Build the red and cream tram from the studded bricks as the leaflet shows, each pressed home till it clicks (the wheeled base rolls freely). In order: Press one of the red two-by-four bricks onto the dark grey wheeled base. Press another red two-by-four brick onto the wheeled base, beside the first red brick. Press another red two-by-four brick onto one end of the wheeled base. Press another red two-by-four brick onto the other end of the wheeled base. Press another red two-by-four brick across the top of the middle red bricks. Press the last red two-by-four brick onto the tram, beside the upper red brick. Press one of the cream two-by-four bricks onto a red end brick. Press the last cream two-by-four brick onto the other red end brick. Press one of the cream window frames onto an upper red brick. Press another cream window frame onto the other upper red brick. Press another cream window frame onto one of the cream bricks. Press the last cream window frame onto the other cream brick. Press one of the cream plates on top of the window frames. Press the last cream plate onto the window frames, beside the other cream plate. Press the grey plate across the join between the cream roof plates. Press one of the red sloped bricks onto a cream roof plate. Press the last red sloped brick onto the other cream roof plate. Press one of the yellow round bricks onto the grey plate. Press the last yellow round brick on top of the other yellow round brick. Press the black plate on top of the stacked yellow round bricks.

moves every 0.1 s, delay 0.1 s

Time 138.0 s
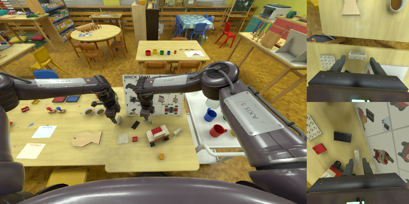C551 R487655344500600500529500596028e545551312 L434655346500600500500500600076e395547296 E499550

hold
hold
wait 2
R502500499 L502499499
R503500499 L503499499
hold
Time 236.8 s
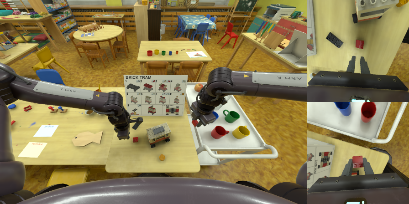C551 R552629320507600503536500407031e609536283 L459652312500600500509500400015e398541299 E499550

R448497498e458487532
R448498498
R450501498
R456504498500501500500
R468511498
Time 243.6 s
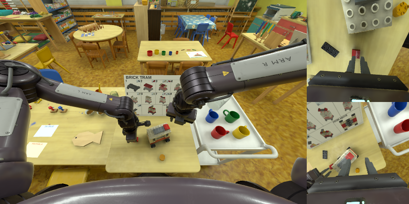C551 R526617316503598518596502471044e590517291 L468657310500600500509500400015e407545304 E499550

R511499495504469499500
R511500494503469500500
R511502494503468500500
R511505494504468500500
R511509494504469501500e529532478
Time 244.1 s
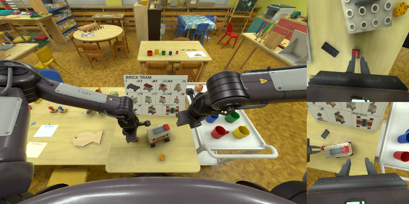C550 R533617313490597522595502532044e606523280 L468657310500600500509500400015e407545304 E499550

R510513494503469501500e529540478
R511521494503469501500e523538478
R510527494503470502500e518534478
R509531493502472502500e514530481
R508533493502474502500e507525487
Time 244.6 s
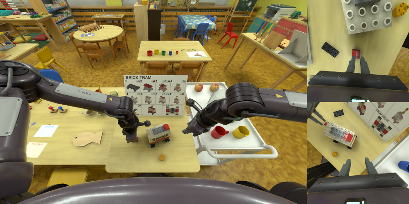C550 R539627310475595518561501579044e620543266 L468657311500600500509500400015e407546305 E499550

R507530494502478502500e504519491
R505525495502483501500e503510496
R503517497501489501500e500504501
R501511498500494500500
R500505498
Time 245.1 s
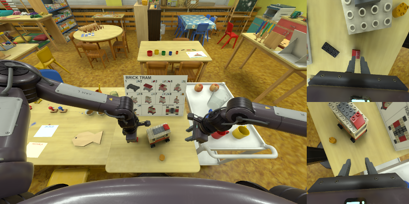C550 R542643308467594509528500596044e623551262 L468657311500600500509500400015e407546305 E499550

hold
hold
R499499499
hold
hold
R498499500
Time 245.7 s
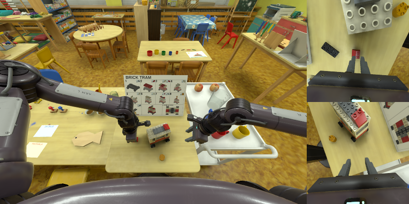C550 R543644308467594509527500596044e623551262 L468657311500600500509500400015e407545305 E499550

L498499499
R498499499
hold
hold
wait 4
L499505499500501500500
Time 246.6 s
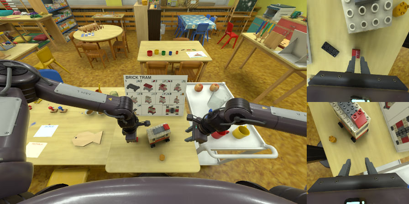C550 R542644308467594509527500596044e622551263 L468657311500600500509500400015e407545304 E499550

L499510499
L499513499
L499515499
L500512499
L500507499e501510501
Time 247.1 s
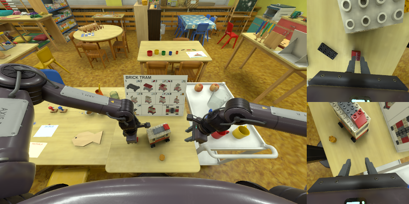C550 R542644308467594509527500596044e622551263 L468663310500600500508500400015e408550306 E499550

L499503499e497509499
L499502499e495510498
hold
hold
hold
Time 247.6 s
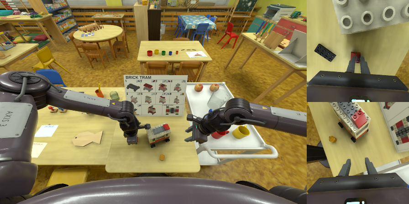C550 R542644308467594509527500596044e622551263 L468665311500600500508500400015e407553305 E499550

L499499499500500500485
hold
hold
hold
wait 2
L500497499500499500500
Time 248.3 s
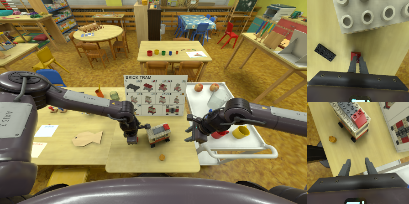C550 R542644308467594509527500596044e622551263 L468665310500600500508500400009e407553305 E499550

L501491499500498500500
L504481500500492500500
L508471500500483500500
L511464499500475500500
L514460499500470500500
